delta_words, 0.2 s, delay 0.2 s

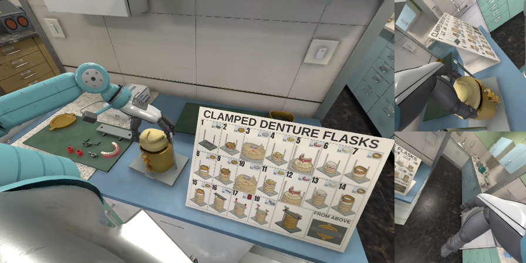R 490 91 -226, 0 100 0, 64 0 77, 96, tips 15 -12 123, 21 106 124, 4 106 125. L -136 383 369, 1 100 0, -100 1 -9, 86, tips 16 3 124, 24 -98 125, 6 -98 125. Base. Head 40 44. Camera 525, 0 70 72, 100 0 0

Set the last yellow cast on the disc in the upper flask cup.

R right 0t500500500 L down 11 near 1 tipaway 0 close 15t501479501i498512501m500511500 B500500500
